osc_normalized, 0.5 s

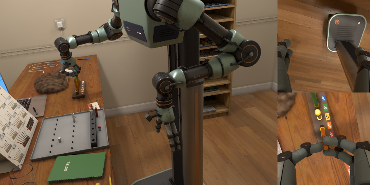R 353 -559 907, -15 -35 -92, -92 38 0, 0, tips 0 -9 129, 12 8 131, -12 5 130. L 130 260 841, 0 0 -100, 0 -100 0, 126, tips 0 75 145, 12 -74 147, -12 -74 147. Base. Camera 514 1046 1429, -31 -86 -40, -92 38 -9

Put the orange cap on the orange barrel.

[-0.009, -0.044, -0.117, -0.024, 0.009, -0.001, 1.00, 0.000, 0.000, 0.000, 0.000, 0.000, 0.000, 0.000, 0.000, 0.000, 0.000, 0.000, 0.000, 0.000, 0.000, 0.000, -1.00, 0.000, 0.000, 0.000, 0.000, 0.000, 0.000, 0.000, 0.000, 0.000, 0.000, 0.000, 0.000]
